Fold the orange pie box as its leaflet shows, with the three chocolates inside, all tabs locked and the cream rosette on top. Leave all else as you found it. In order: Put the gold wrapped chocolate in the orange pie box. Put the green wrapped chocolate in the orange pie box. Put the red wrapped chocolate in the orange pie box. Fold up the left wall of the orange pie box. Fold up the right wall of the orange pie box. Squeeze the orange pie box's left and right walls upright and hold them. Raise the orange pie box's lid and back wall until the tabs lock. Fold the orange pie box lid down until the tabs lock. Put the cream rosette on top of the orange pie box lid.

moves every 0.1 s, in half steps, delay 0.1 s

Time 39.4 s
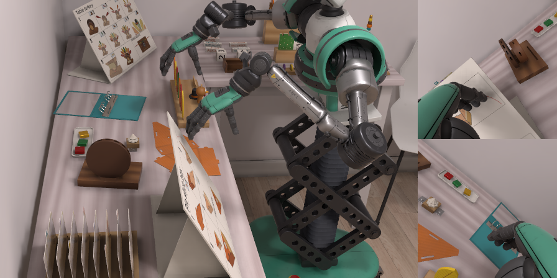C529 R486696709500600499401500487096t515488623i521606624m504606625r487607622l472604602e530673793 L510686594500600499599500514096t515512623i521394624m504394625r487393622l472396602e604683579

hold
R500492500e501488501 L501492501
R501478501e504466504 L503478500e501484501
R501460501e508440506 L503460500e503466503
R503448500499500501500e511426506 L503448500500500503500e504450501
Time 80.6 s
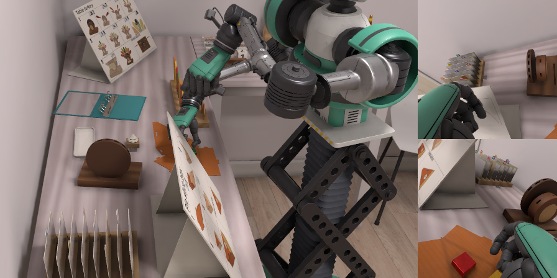C529 R495734648518592464441481421025t516519606i516574608m507543574r490540566l478539560e568681730 L501667610502599515580489559017t517476607i517430608m506456574r490460566l479461559e547626534

R501500499 L487578578507492499500
L490594552
L493606532503498500500
L496614513e500552514
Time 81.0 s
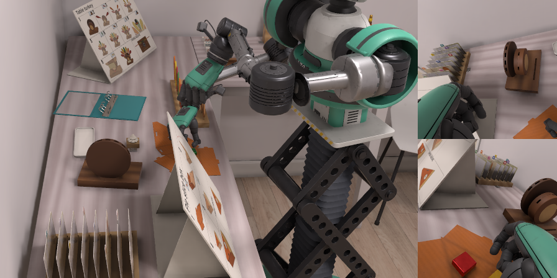C529 R496734648518592464441481421025t516519606i516574608m507543574r490540566l478539560e568681730 L499684625502598519577486562017t517476607i517430608m506456574r490460566l479461559e539632547

L497616503501498501500e504548507
L499616499e506548506
L499614499e507550507
L499608499e507548510
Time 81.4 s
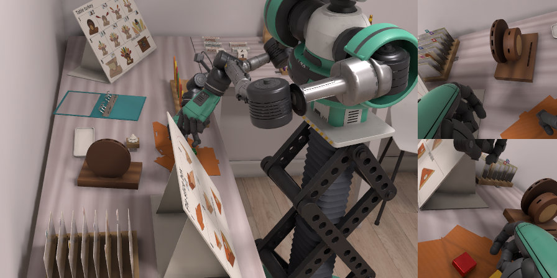C529 R496734648518592464441481421025t516519606i516574608m507543574r490540566l478539560e568681730 L498707626502598519577486563017t517476607i517430608m506456574r490460566l479461559e540642550

L497596497e508542511
L499576499
L499550499
L500526500
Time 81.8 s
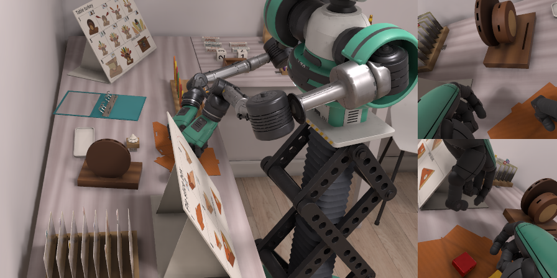C529 R496734648518592464441481421025t516519606i516574608m507543574r490540566l478539560e568680730 L498725626502598519577486563017t517476607i517430608m506456574r490460566l479461559e541651553

hold
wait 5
L499498499
hold
L500498500
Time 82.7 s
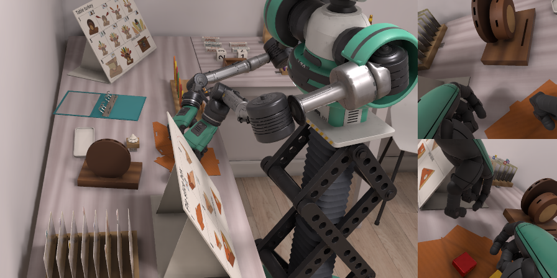C529 R496734648518592464441481421025t516519606i516574608m507543574r490540566l478539560e568681730 L498727626502598519577486563017t517476607i517430608m506456574r490460566l479461559e541653553

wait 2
Rt504502501i500503502m500500501
Rt525515504i500519507m499499515r500500505l500500501
Rt544535497i501542505m497528545r498509535l500500516
Rt547554483i505559491m497581545r494552554l493522540
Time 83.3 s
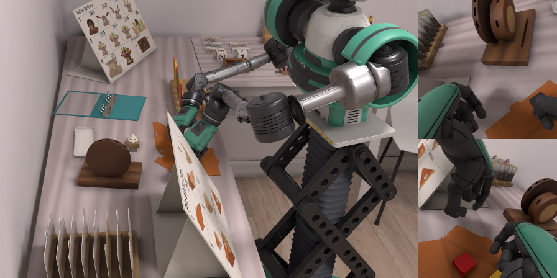C529 R496734648518592464441481421024t523522608i516579611m506542577r490540567l478539560e568681730 L498727626502598519577486563017t517476607i517430608m506456574r490460566l479461559e541653553

Rt526563469i508544488m499602516r492596531l483564537
Rt499555467i509524487m501580488r492595497l479578512
Rt488533479i506510491r499559477l486560489
Rt491513491i502502498m500508494r501516489l496525486
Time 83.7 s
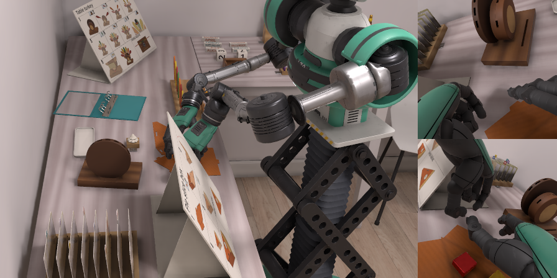C529 R496734648518592464441481421034t571588583i523637603m504638615r482624614l463593604e568681730 L498727626502598519577486563017t517476607i517430608m506456574r490460566l479461559e541653553

Rt496494506i495480517m499481511r502496504l500505496
Rt493479513i491446529m499433515r503451521l503480512
Rt482465514i492419523m501404483r506410500l510443511
Rt470456503i497428508m502420458r507410463l517424481
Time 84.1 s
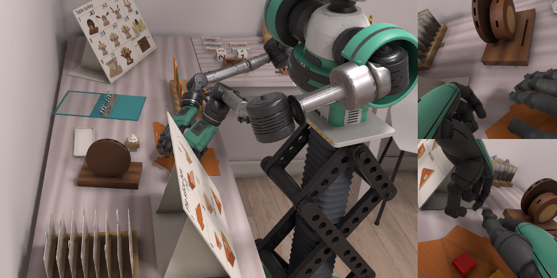C529 R496734648518592464441481421012t558595582i521621617m504623622r483630611l460614593e568681730 L498727626502598519577486563017t517476607i517430608m506456574r490460566l479461559e541653553

Rt471462494m502461456r504446450l514443459
Rt480477494l510477460
Rt491490496m501498493r501498490
Rt497497498i500497499m500500495r500500494l501500495
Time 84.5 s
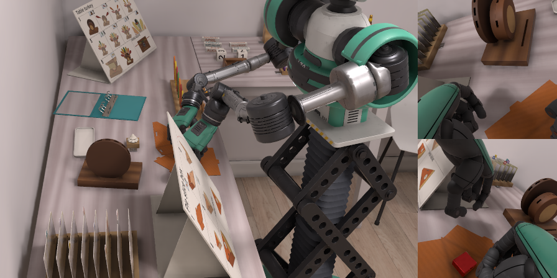C529 R496734648518592464441481421000t526549583i517551625m506544580r490540573l477539565e568680730 L498727626502598519577486563017t517476607i517430608m506456574r490460566l479461559e541653553

Rt497497498i500497499m500500496r500500495l500500498
hold
hold
hold
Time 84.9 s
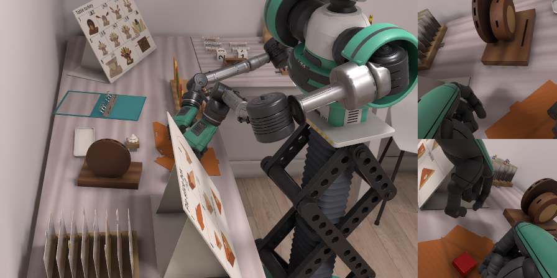C529 R496734648518592464441481421000t522545581i518547624m506543575r490540566l477539560e568681730 L498727626502598519577486563017t517476607i517430608m506456574r490460566l479461559e541653553

hold
Ri500501501m500498500r500498500l501499500
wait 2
Rm500498500r500498500l501499500
hold
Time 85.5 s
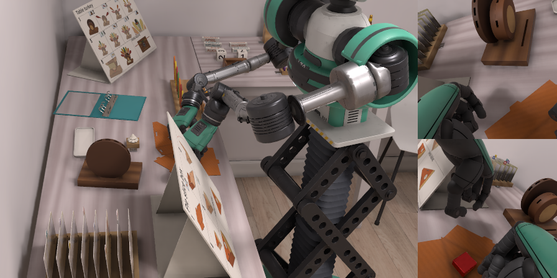C529 R496734648518592464441481421000t521544580i518547624m506541575r490537566l479538560e568681730 L498727626502598519577486563017t517476607i517430608m506456574r490460566l479461559e541653553

hold
Rm500498500r500498500l500499500
hold
Rl500499500
Rm500498500r501499499
Rr501499500l501499500
hold
Rm500498500r500499500
R500504500m500497501r500499501l500498501 L499510496
R500514500r500499501 L496528493
R500520500 L492546489
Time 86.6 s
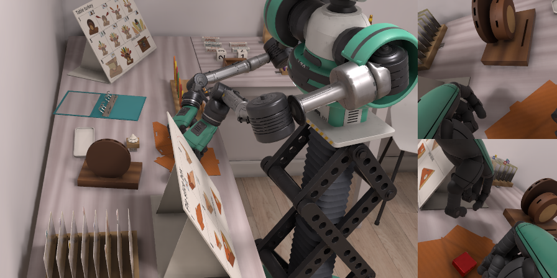C529 R496735648518592464441481421000t521544580i518547624m506536575r491534566l479535560e568681730 L497727625502598519577486563017t517476607i517430608m506456574r490460566l479461559e541653553

R500522500 L490556487e506518506
R500520500 L493554487
R500518500 L496540493
R500516500 L499532496
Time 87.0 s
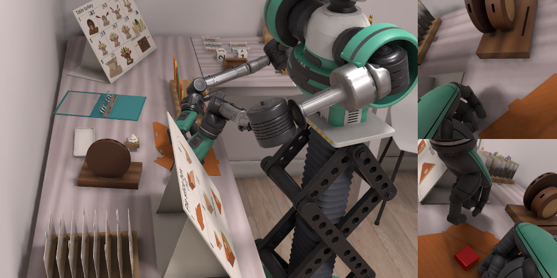C529 R496739648519592464441481421000t521544580i518547624m506534576r491533567l479534561e568682729 L496738623502598519577486562017t517476607i517430608m506456574r490460566l479461559e543657554

R501522501i499502501 L499528499
R501524501 L499522499
hold
hold
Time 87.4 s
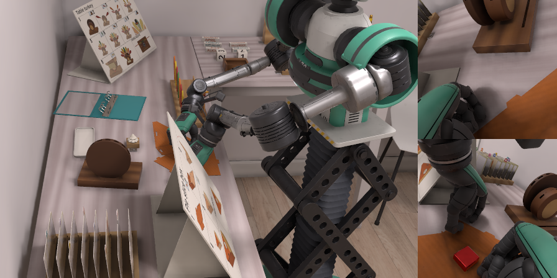C529 R495739648518591463441480422000t521544580i518545623m506534576r491533567l479534561e568682728 L496742622501598519577487563017t517476607i517432606m506457574r490460566l479461559e544659555

Li499498503
hold
Li499497504
R503526506 L503506506
R503528506 L506504511
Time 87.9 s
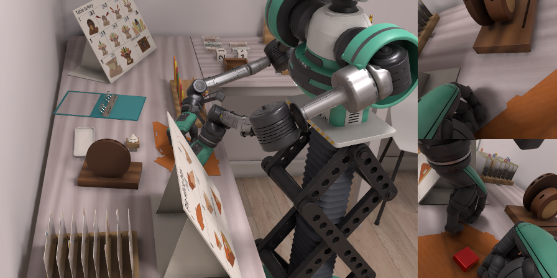C529 R495739647518591463441480422000t521544580i518544623m506534576r491533567l479534561e568682728 L495742622500598519577488563016t517476607i517432606m506457574r490460566l479461559e544659555

L507504513i499497504
L508504514i499498503
L508502511
L507500510
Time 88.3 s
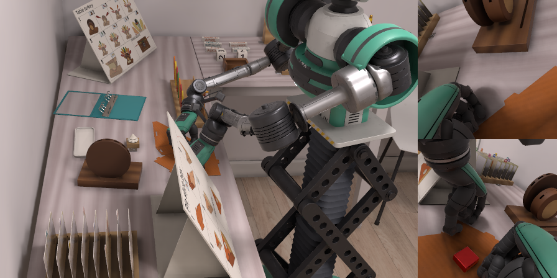C529 R495739647518591463441479422000t521544580i518544623m506534576r491533567l479534561e568682728 L497741624501598519577487563018t517476607i516429609m506457574r490460566l479461559e543659556

L504498507i500501501
L501494507
L500488506i500502499
L501484507
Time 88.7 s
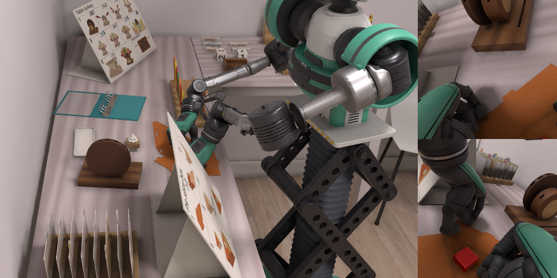C529 R495739647518591463441479422000t521544580i518544623m506534576r491533567l479534561e568682728 L498740625501598519577487563019t517476607i516427611m506457574r490460566l479461559e543659556

L503480509i501504498e493486499
L506476511i501505497
L510474516i501506497
L514474520i501507497
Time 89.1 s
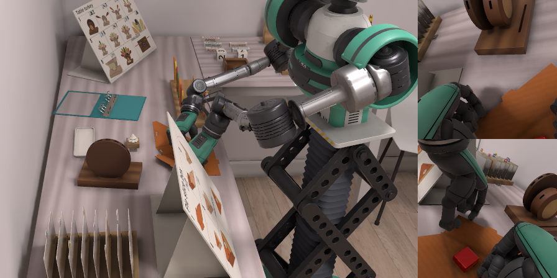C529 R495739647518591463441480422000t521544580i518544623m506534576r491533567l479534561e568683728 L498736626501598519577487563019t517476607i516427609m506457574r490460566l479461559e542657556

L518476524i501507497
L522480528i501507498
L524486530i501506499
L522494528
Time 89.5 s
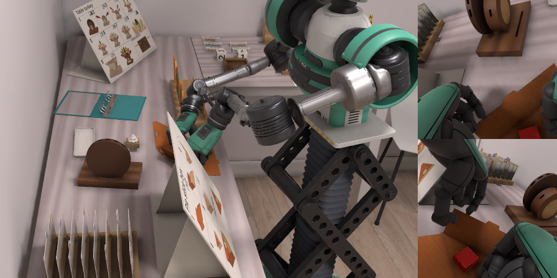C529 R495739647518591463441480422000t521544580i518544623m506534576r491533567l479534561e568683728 L502731630501598520577487563016t517476607i517432606m506457574r490460566l479461559e542656556

L515498521e507520510
L510500513i500500502e510522504
L499496501i499499502e507512496
L490490493i499498502
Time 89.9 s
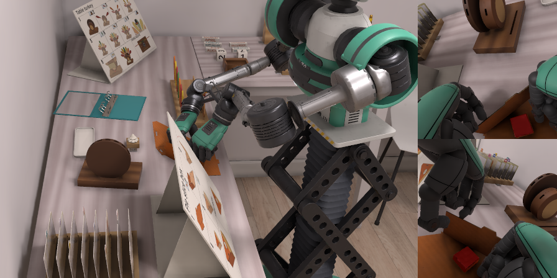C529 R495739648518591463441479422000t521544580i518544623m506534576r491533567l479534561e568682728 L505730633501598520577486563015t517476607i518434606m506457574r490460566l479461559e542659558

Rm500501500 L483484486i499498501
L483482486499502499500i499498501
L490488493497506500500i500498500
L500496500496512501500
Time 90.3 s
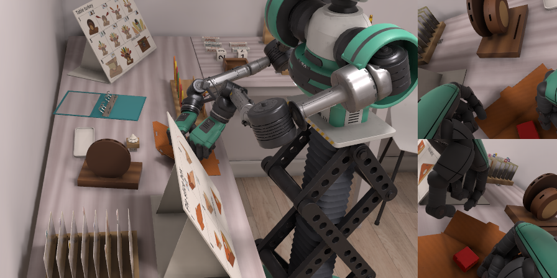C529 R495739647518591463441479422000t521544580i518544623m506535576r491533567l479534561e568683728 L503727631502598519577486562017t517476607i517432608m506457574r490460566l479461559e542658556

L507502504494518503500
Rm500499500 L511502506493524504500
L514502506490528504500
L515500507489532506500
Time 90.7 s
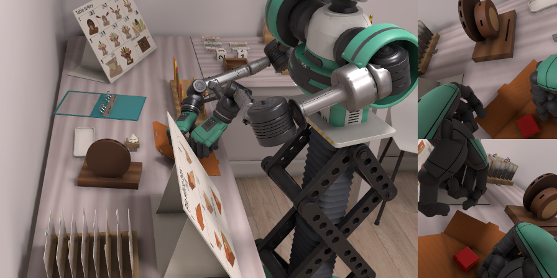C529 R495739647518591463441479422000t521544580i518544623m506535576r491533567l479534561e568683728 L505727631502599515585491551017t517476607i517431608m506457574r490460566l479461559e542656555

L515500507489532506500e492478500
L515500507489534506500
L515502507489532506500
L518504507489532506500
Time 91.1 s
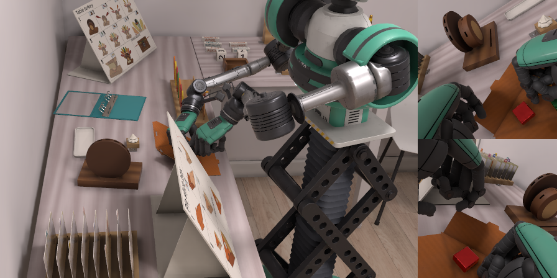C529 R495739647518591463441479422000t521544580i518544623m506534576r491533567l479534561e568683728 L509726632500600506595498531017t517476607i517431608m506457574r490460566l479461559e541652555

L520510509491528506500
L523522509493524504500e503512500
L521528507496514501500e511534500
L516530504e517544497
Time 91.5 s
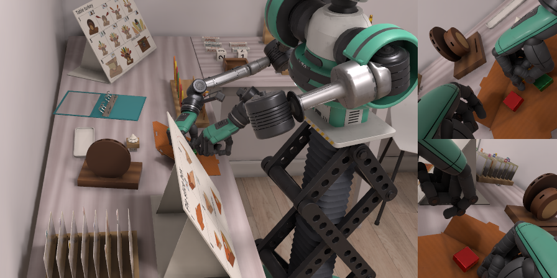C529 R495739647518591463441479422000t521544580i518544623m506534576r491533567l479534561e568683728 L514729633497600500599503513017t517476607i517431608m506457574r490460566l479461559e540652555

L507518501e514532497
L501510501
hold
hold
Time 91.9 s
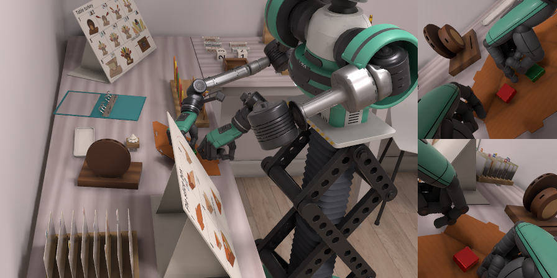C529 R495739647518591463441479422000t521544580i518544623m506534576r491533567l479534561e568683728 L516732633496600500599504512017t517476607i517431608m506457574r490460566l479461559e543658555

hold
hold
hold
L493502501
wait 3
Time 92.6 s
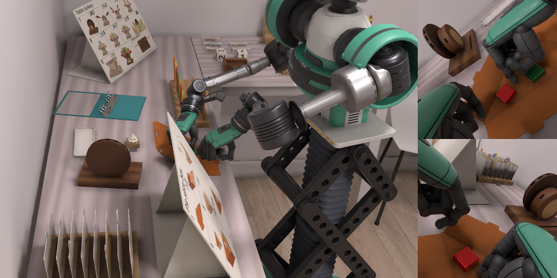C529 R495739647518591463441479422000t521544580i518544623m506534576r491533567l479534561e568683728 L515732634497600500599503512017t517476607i517431608m506457574r490460566l479461559e543658555

L499522504e510522504
L499540504e520542506
L499546504e520542509
L497538503
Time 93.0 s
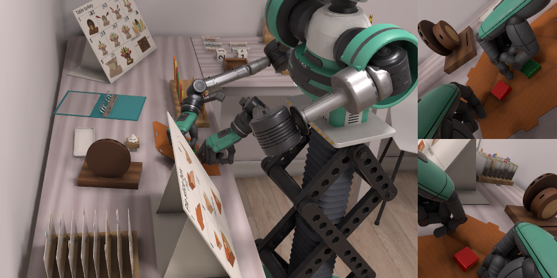C529 R495739647518591463441479422000t521544580i518544623m506534576r491533567l479534561e568683728 L515737634497600500599503512017t517476607i517431608m506457574r490460566l479461559e545662555

L497532503
L497526500e513522504
L494516500e514522500
L493510499499500499500e513520499
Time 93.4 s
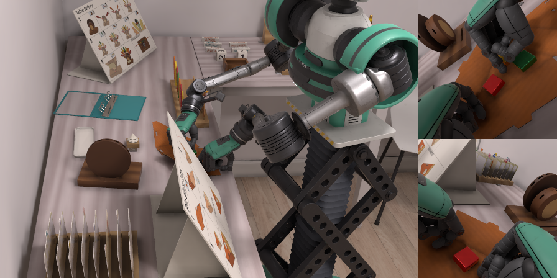C529 R495739647518591463441479422000t521544580i518544623m506534576r491533567l479534561e568683728 L515742634496600500599504512017t516476606i517431606m506457574r490460566l479461559e547666556

L489510500
L486508500i499498502
L484506498t501500501
L486502497i499496503
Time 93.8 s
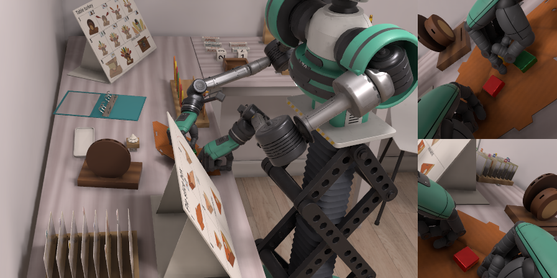C529 R495739648517591463441479422000t521544580i518544623m506534576r491533567l479534561e568683728 L514742635497600500599503512017t516476606i517433606m506457574r490460566l479461559e548669556

L486498497
L484494498
L484490498t501498499i499497502
L484484498t501497498
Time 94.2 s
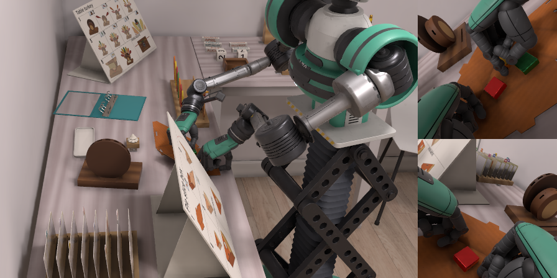C529 R495739648517591463441479422000t521544580i518544623m506534576r491533567l479534561e568683728 L514741634497600500599503512020t517478609i517430609m506457574r490460566l479461559e548668556

L482480498t501496497i500501499
L479476498t501495496
L473474498t501493496
L467472498i500501499
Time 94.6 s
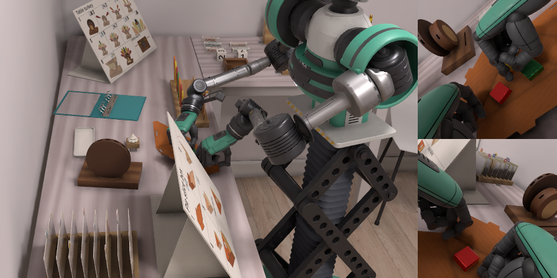C529 R495739648517591463441479422000t521544580i518545623m506534576r491533567l479534561e568683728 L512737634497600500599503512021t517480607i517430608m506457574r490460566l479461559e548667555

L462474495t502492497
L456478495t502491497
L456488495500498500500e490484501
L459496495t503493500
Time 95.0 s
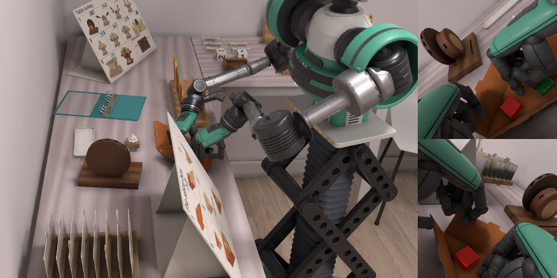C529 R495739648517591463441479422000t521544580i518545623m506534576r491533567l479534561e568683728 L507732633497600500599503512016t516475603i517430608m506457574r490460566l479461559e546664554

L469500497
L479500498t503500503
L494496500t502501503
L507492501t502502503
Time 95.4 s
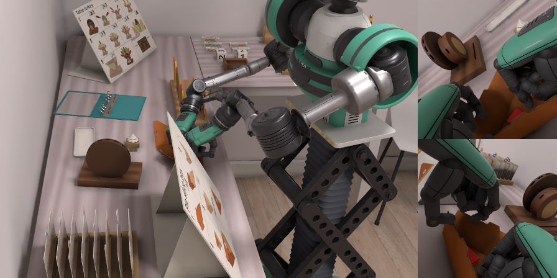C529 R495739648518591463442480421000t521544580i518544623m506534576r491533567l479534561e567683728 L502731633497600500599503513013t517471603i517430608m506457574r490460566l479461559e545662554

L516486504t501503503
L516484504t500503502
L511488497503494500500t498503501
L504496490504488501500t498502500
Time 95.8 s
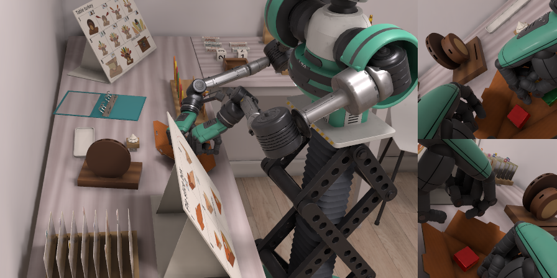C529 R495739648518591463441479422000t521544580i518544623m506534576r491533567l479534561e568683728 L505728633496600500599504513015t519474607i517430608m506457574r490460566l479461559e545662553

L503500483508482500500
L504502479511476500500
L506502472511470500500e516510479
L507502470513470502500e516510479
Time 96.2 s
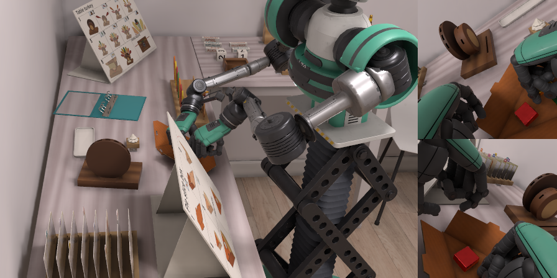C529 R495739648517591463441479422000t521544580i518544623m506534576r491533567l479534561e568683728 L507728629495600506596503527017t517475607i517430608m506457574r490460566l479461559e548664550

L507506468513472502500
L509516469511476500500
L507522473507484499500
L504526479
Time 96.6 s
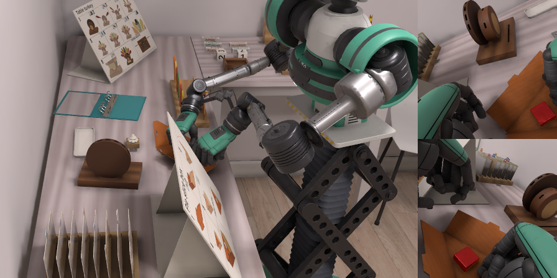C529 R495739648517591463441479422000t521544580i518544623m506534576r491533567l479534561e568683728 L509729623493599514590501545017t517475607i517430608m506457574r490460566l479461559e551667546

L503518489
L499508496
hold
hold
Lt500501501i500499502
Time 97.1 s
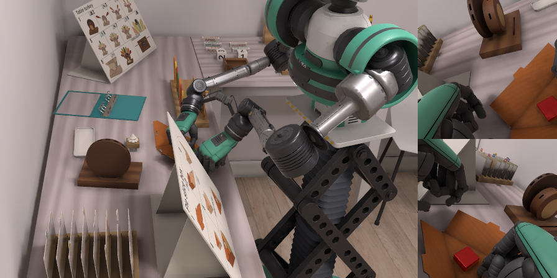C529 R495739648517591463441479422000t521544580i518544623m506534576r491533567l479534561e568683728 L510732621493599514589500546017t517475607i517430608m506457574r490460566l479461559e554668544

Lt501506509i499492511
Lt501519516i498478517
Lt500529516i499471514
Lt500529508i500477505
Lt498519501i500487500
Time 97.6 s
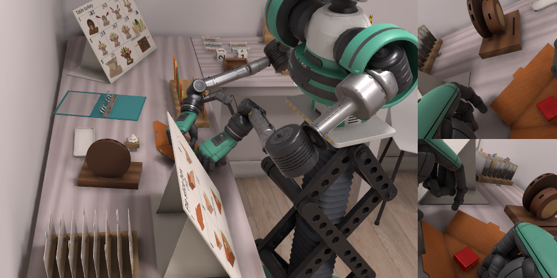C529 R495739648517591463441479422000t521544580i518544623m506534576r491533567l479534561e568683728 L510732621493599514589500546045t518492622i515408625m506457574r490460566l479461559e554668544

Lt497509498i500494498
Lt498504499i500496499
hold
hold
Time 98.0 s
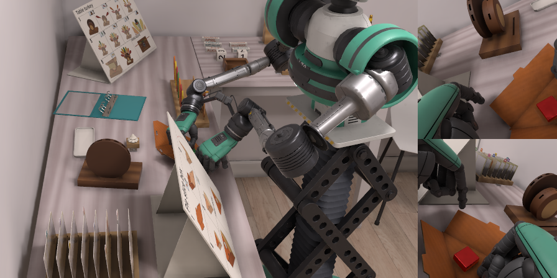C529 R495739648517591463441479422000t521544580i518544623m506534576r491533567l479534561e568683728 L509732621493599514589500546072t515512623i515394623m506457574r490460566l479461559e554668544

Lt500499500i500502501
R504520504i500502501 L494506503504500501500t500495501i500511502
R506512503 L490510507510500504500
R506510503 L486514511517500509500t500491501
L484514515520500511500t500493501i500504500e513508490
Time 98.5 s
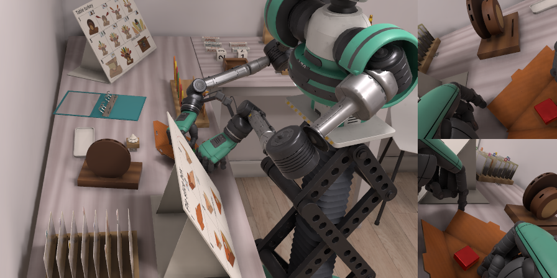C529 R495739648518591464441480421000t521544580i518546624m506534576r491533567l479534561e568682728 L508733622491598518589500545062t515508624i515405626m506457574r490460566l479461559e554669543

L484508518523500512500t500494500i500504500e511506492
R503506500 L487500521523500512500t500495500i500504500e509506494
R501490499 L490498518517500509500t500495500i500504500
R497470500 L494498514511500506500t500494500i500504500
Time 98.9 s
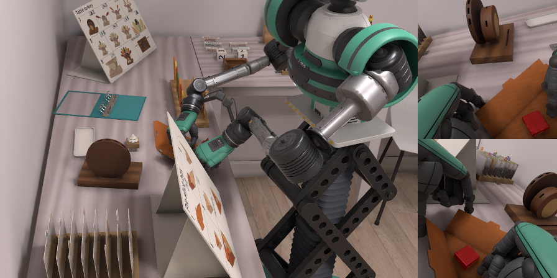C529 R495739648518592464441481421000t521544580i518546624m506534576r491533567l479534561e568682728 L505734627484593533589500545052t515500624i515409626m506457574r490460566l479461559e556670542

R489438508 L496498507506500503500t500495500i500504500
R484422524 Lt500495500i500504500
R476422546503502497500 L500500500501500501500t500495500i500504500
R468438568507506496500 Lt500495500i500505500
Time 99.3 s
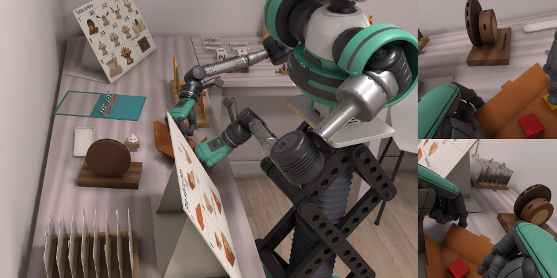C529 R493727651518592464441481421000t521544580i518547624m506534576r491533567l479534561e567679732 L504734628482592536589500545044t515495624i515413626m506457574r490460566l479461559e557671541

R458462583510512496500 Lt500495500
R454484593513514493500 Lt500496500i500499500
R450494597514516492500 Lt500496500
R448498599516516493500 Lt500496500
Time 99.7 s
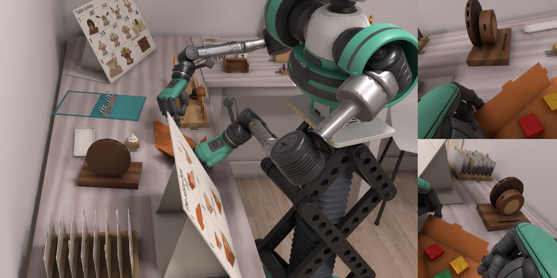C529 R485720669519593470434489425000t521544580i518547624m506534576r491533567l479534561e565673737 L504734628482591536589500545038t515490624i515416626m506457574r490460566l479461559e557671541

R450504597514516494500 Lt500496500
R450510597514514497500 Lt500496500
R451520596513512502500
R454530593511510503500 Lt500497500
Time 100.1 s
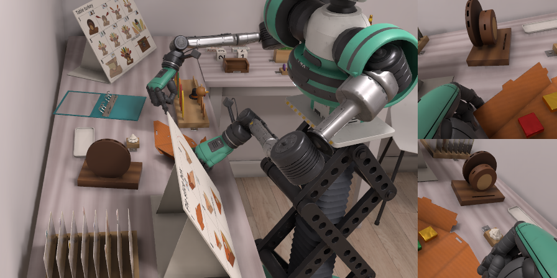C529 R474721689519595476427498432000t521544580i518547624m506534576r491533567l479534561e562670739 L504734628482591536589500545035t515486624i515414625m506457574r490460566l479461559e557671541

R458536583510508504500 Lt500501500i500501500
R464536572508506506500 Lt500494500i500508500m500500499r500500499
R473530555508504506500 Lt501488498i501514499m500500497r500500497l500500498
R481522538 Lt501484497i501517498l501500497
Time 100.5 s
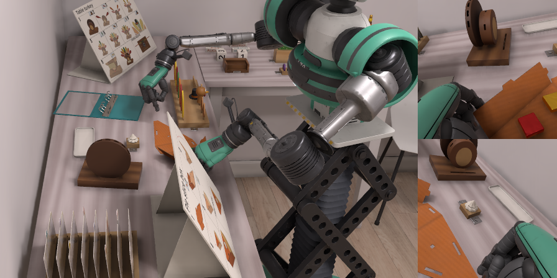C529 R466728705516597481423500436000t521544580i518547624m506534576r491533567l479534561e558670738 L504734628482591536589500545031t515483624i515418625m506457574r490460566l479461559e557671541

R491512520503502503500 Lm500500497r500500497
Lt501486497i501513498m500500497r500500497l501499497
R500500500 Lt500488498i500510498m500500497
Lt500495500i500504500m500500497r500500497l500500498
